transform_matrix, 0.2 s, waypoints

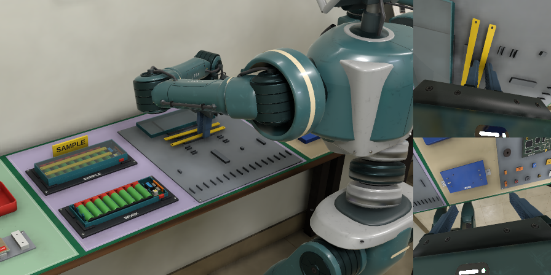R 313 -322 221, -1 -1 -100, -1 -100 1, 110. L 476 61 19, 0 0 -100, -100 0 0, 15. Base. Camera -739 1025 934, 67 -54 -52, -60 -80 5
right matrix: 1.000 -0.010 -0.007 0.313 -0.010 -1.000 -0.009 -0.322 -0.007 0.009 -1.000 0.221; gripper: 0.110
left matrix: -0.005 -1.000 0.001 0.476 -1.000 0.005 0.000 0.061 0.000 -0.001 -1.000 0.019; gripper: 0.015
base: 0.000 0.000 0.000

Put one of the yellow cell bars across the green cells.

left matrix: -0.005 -1.000 0.002 0.476 -1.000 0.005 -0.001 0.061 0.001 -0.002 -1.000 0.019; gripper: 0.001
